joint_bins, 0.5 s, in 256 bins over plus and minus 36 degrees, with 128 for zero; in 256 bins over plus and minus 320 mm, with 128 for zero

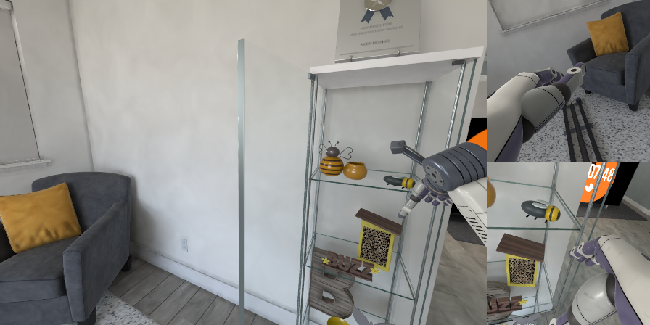R joints 39 72 11 104 30 -107 69, 460 -636 1225, 47 -14 -87, 15 -96 23, 96, tips 15 -12 123, 21 104 125, 4 107 125, -13 107 122, -28 104 102. L joints -5 55 9 128 14 -71 77, 525 432 986, 55 -5 -83, -63 -68 -38, 17, tips 69 -88 86, 30 -116 117, 6 -124 124, -19 -116 119, -43 -99 102. Torso joints 678. Base. Head -20 12. Camera 136 -31 1444, 92 -33 -20, -33 -94 0

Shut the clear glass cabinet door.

39 67 203 173 93 143 110 255 128 128 128 128 128 128 128 128 128 128 128 128 128 128 128 121 143 158 107 227 171 96 44 128 128 128 128 128 128 128 128 128 128 128 128 128 128 128 128 128 128 128 128 128
